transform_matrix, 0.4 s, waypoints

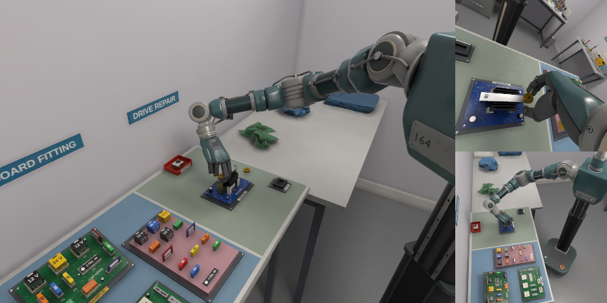R 377 -450 102, 1 0 -100, -31 95 -1, 32, tips 15 23 124, 24 70 125, 7 70 125, -10 40 66, -21 39 60. Base. Camera 542 304 681, -21 -82 -53, -97 24 1
matrix: -0.950 -0.312 0.012 0.377 -0.312 0.950 -0.003 -0.450 -0.010 -0.007 -1.000 0.102; gripper: 0.032; thumb: 0.015 0.023 0.124; index: 0.024 0.070 0.125; middle: 0.007 0.070 0.125; ring: -0.010 0.040 0.066; little: -0.021 0.039 0.060
base: 0.000 0.000 0.000

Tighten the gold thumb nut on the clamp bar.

matrix: -0.944 -0.331 0.006 0.375 -0.331 0.944 -0.007 -0.451 -0.003 -0.008 -1.000 0.101; middle: 0.006 0.070 0.125
